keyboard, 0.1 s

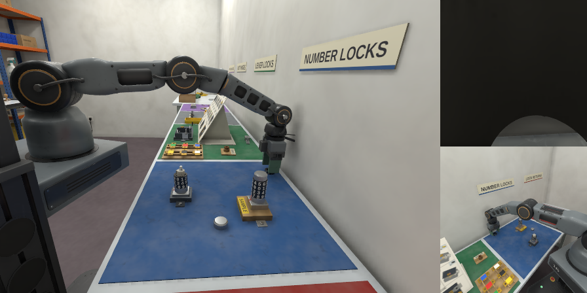R 199 307 708, -1 100 0, 11 0 -99, 58. Base. Camera 338, 2 32 95, 100 -5 0

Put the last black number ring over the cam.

> d1 f4 x15
